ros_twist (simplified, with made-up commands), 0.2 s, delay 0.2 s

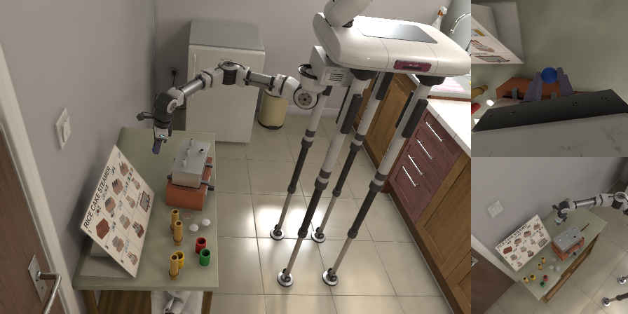R 864 149 165, 18 3 -98, 17 -99 0, 30. Base. Camera 715 1347 1113, -12 -77 -62, -99 6 12

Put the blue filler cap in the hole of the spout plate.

twist: {linear: {x: -0.226, y: 0.044, z: 0.168}, angular: {x: -0.04, y: 0.17, z: -0.01}}
gripper: {position: 0.020}
cmd_vel: {linear: {x: 0.000, y: 0.000}, angular: {z: 0.00}}
